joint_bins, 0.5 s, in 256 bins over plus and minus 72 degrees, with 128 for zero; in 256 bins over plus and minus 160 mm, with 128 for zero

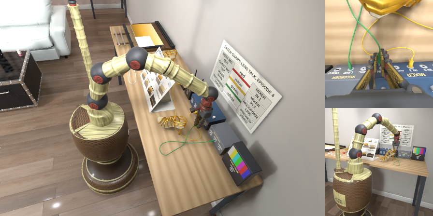R joints 13 17 31 70 0 63 -25, 665 -141 929, 0 0 -100, -22 98 0, 9. Torso joints 92. Base. Camera 300 -793 1854, 12 65 -75, 99 -9 8

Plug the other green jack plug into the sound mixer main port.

126 130 129 127 128 127 130 1 128 128 128 128
